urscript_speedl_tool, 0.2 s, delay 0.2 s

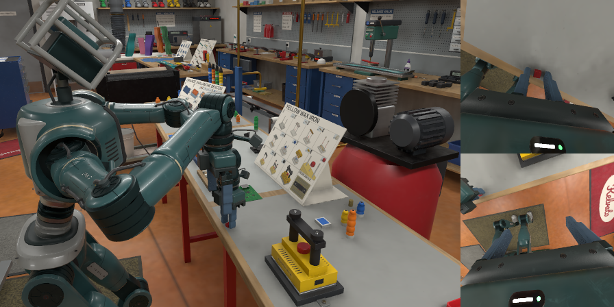R -30 390 746, 0 100 0, 31 0 -95, 110. L -11 605 985, -1 100 0, 61 1 -79, 28. Base. Camera 622, 0 36 93, 100 1 0

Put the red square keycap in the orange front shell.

speedl(in_tool([0.000, 0.000, 0.000, 0.00, 0.00, 0.00]), a=5) # right
rq_move(0) # right
speedl(in_tool([-0.001, -0.001, 0.002, 0.00, 0.00, 0.00]), a=5) # left
rq_move(255) # left
set_base([0.000, 0.000, 0.00])
